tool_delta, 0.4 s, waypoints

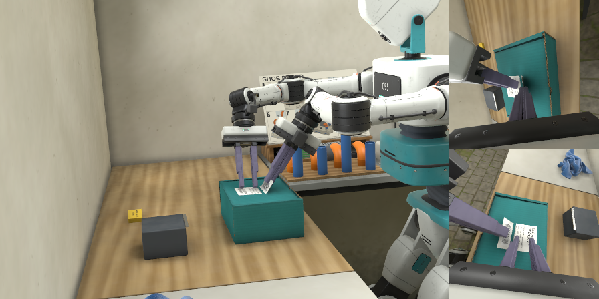R 38 447 1662, 1 86 -51, -99 -8 -14, 27. L 98 437 1654, -57 82 -8, 81 58 12, 0. Base. Camera 568, -1 20 98, 100 7 0

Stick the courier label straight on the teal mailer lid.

R498499506501500500501 L500500500499500501513 B500500500
